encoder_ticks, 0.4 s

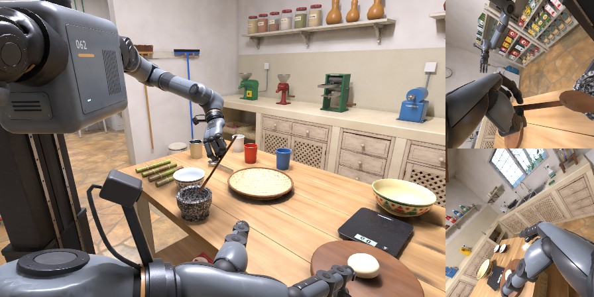R joints -17 27 27 99 -84 50 -160, 505 -381 356, 49 84 -23, 84 -53 -16, 96, tips 17 -13 122, 29 106 123, 6 107 125, -18 107 121. L joints -10 76 -17 136 94 -44 -79, 391 187 245, 37 -16 -91, 20 98 -9, 0, tips 17 -33 108, 25 -55 110, 6 -45 66, -13 -42 58. Torso joints 908. Camera 451 -614 563, -6 94 -33, 100 6 -2
1854,2353,2351,3172,1094,2614,226,96,17,-13,122,29,106,123,6,107,125,-18,107,121,1938,2914,1856,3595,3118,1551,1154,0,17,-33,108,25,-55,110,6,-45,66,-13,-42,58,908

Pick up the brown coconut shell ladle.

1854,2353,2351,3173,1094,2614,226,96,17,-13,122,29,106,124,6,107,125,-18,107,121,1996,2884,1834,3570,3206,1442,1015,0,18,-38,105,25,-51,108,6,-45,65,-13,-42,58,908
